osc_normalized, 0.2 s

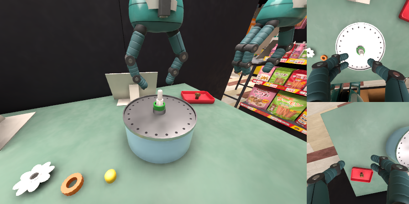R 417 -331 195, 0 0 -100, 0 100 0, 62, tips 0 -40 146, 12 39 147, -12 39 147. L 411 -65 181, 1 -1 -100, 7 -100 1, 45, tips 0 32 146, 12 -30 146, -12 -30 146. Base. Head -11 30. Camera 196 -17 250, 85 -16 -50, -19 -98 0

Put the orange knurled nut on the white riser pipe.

[0.000, 0.000, 0.000, 0.000, 0.000, 0.000, 0.00, 0.000, 0.000, 0.000, 0.000, 0.000, 0.000, 0.000, 0.000, 0.000, -0.106, 0.220, -0.022, -0.001, 0.001, 0.191, 0.24, 0.000, 0.000, 0.000, 0.000, 0.000, 0.000, 0.000, 0.000, 0.000, 0.000, 0.000, 0.000, 0.000, 0.000]
